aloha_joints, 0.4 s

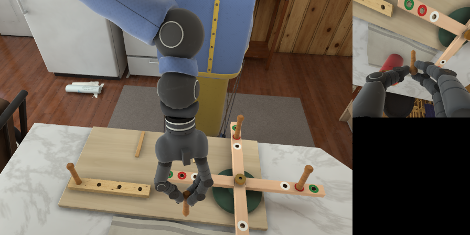R joints 123 16 -115 98 -61 13 61, 843 52 202, 30 12 -95, -38 93 -1, 5, tips 0 -14 175, 15 16 177, -15 11 177. Torso joints 650. Base. Camera 1133 89 764, -68 -13 -72, -19 98 0
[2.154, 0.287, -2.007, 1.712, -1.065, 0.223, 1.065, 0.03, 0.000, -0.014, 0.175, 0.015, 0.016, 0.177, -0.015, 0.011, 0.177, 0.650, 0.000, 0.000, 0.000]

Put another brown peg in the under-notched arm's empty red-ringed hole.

[2.128, 0.123, -1.986, 1.531, -1.054, 0.283, 1.007, 0.00, 0.000, 0.006, 0.165, 0.015, -0.004, 0.168, -0.015, -0.002, 0.171, 0.649, 0.000, 0.000, 0.000]
